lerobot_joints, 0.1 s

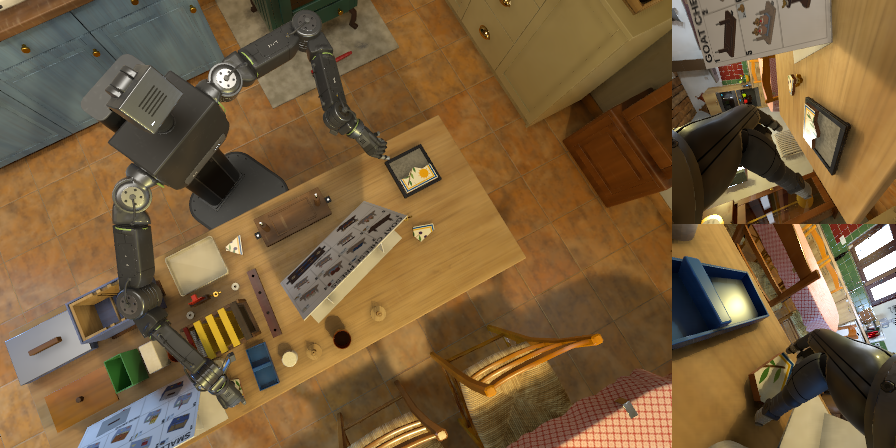R joints 55 55 -50 56 49 -53 12, 614 -557 867, -6 -22 -97, 97 -25 0, 59, tips 13 -9 104, 13 88 104, 5 37 62, -8 33 56, -18 33 50. L joints 64 79 -70 120 29 -56 7, 547 385 991, 44 63 -64, -82 57 0, 54, tips 12 7 104, 12 -85 105, 5 -36 62, -8 -34 55, -18 -33 50. Torso joints 700. Base. Camera 696 -98 2203, -10 14 -98, 82 58 0
{"right_j1.pos": 55.2, "right_j2.pos": 55.4, "right_j3.pos": -49.9, "right_j4.pos": 56.2, "right_j5.pos": 48.8, "right_j6.pos": -53.4, "right_j7.pos": 11.8, "right_grip.pos": 73, "right_thumb_x.pos": 12.8, "right_thumb_y.pos": -9.5, "right_thumb_z.pos": 103.6, "right_index_x.pos": 13.2, "right_index_y.pos": 87.7, "right_index_z.pos": 104.3, "right_middle_x.pos": 5.4, "right_middle_y.pos": 37.0, "right_middle_z.pos": 62.4, "right_ring_x.pos": -8.4, "right_ring_y.pos": 33.3, "right_ring_z.pos": 55.8, "right_little_x.pos": -17.8, "right_little_y.pos": 33.2, "right_little_z.pos": 50.1, "left_j1.pos": 63.7, "left_j2.pos": 78.5, "left_j3.pos": -69.6, "left_j4.pos": 120.2, "left_j5.pos": 29.0, "left_j6.pos": -56.3, "left_j7.pos": 6.6, "left_grip.pos": 68, "left_thumb_x.pos": 12.3, "left_thumb_y.pos": 6.6, "left_thumb_z.pos": 104.4, "left_index_x.pos": 12.2, "left_index_y.pos": -84.6, "left_index_z.pos": 105.1, "left_middle_x.pos": 5.2, "left_middle_y.pos": -36.3, "left_middle_z.pos": 62.1, "left_ring_x.pos": -8.0, "left_ring_y.pos": -33.5, "left_ring_z.pos": 55.4, "left_little_x.pos": -17.6, "left_little_y.pos": -32.7, "left_little_z.pos": 50.4, "t1.pos": 699.7, "forward.pos": 0.0, "left.pos": 0.0, "turn_left.pos": 0.0}

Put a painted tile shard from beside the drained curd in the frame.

{"right_j1.pos": 55.2, "right_j2.pos": 55.4, "right_j3.pos": -50.0, "right_j4.pos": 56.3, "right_j5.pos": 48.8, "right_j6.pos": -53.5, "right_j7.pos": 11.8, "right_grip.pos": 59, "right_thumb_x.pos": 12.8, "right_thumb_y.pos": 0.5, "right_thumb_z.pos": 104.6, "right_index_x.pos": 13.2, "right_index_y.pos": 76.7, "right_index_z.pos": 105.3, "right_middle_x.pos": 5.5, "right_middle_y.pos": 37.0, "right_middle_z.pos": 61.7, "right_ring_x.pos": -8.3, "right_ring_y.pos": 33.5, "right_ring_z.pos": 55.7, "right_little_x.pos": -17.7, "right_little_y.pos": 33.3, "right_little_z.pos": 50.1, "left_j1.pos": 63.7, "left_j2.pos": 78.5, "left_j3.pos": -69.6, "left_j4.pos": 120.2, "left_j5.pos": 29.0, "left_j6.pos": -56.3, "left_j7.pos": 6.6, "left_grip.pos": 67, "left_thumb_x.pos": 12.6, "left_thumb_y.pos": 6.1, "left_thumb_z.pos": 104.5, "left_index_x.pos": 12.3, "left_index_y.pos": -83.8, "left_index_z.pos": 105.2, "left_middle_x.pos": 5.2, "left_middle_y.pos": -36.4, "left_middle_z.pos": 61.6, "left_ring_x.pos": -8.1, "left_ring_y.pos": -33.5, "left_ring_z.pos": 55.5, "left_little_x.pos": -17.9, "left_little_y.pos": -33.2, "left_little_z.pos": 49.8, "t1.pos": 699.7, "forward.pos": 0.0, "left.pos": -0.1, "turn_left.pos": 0.0}
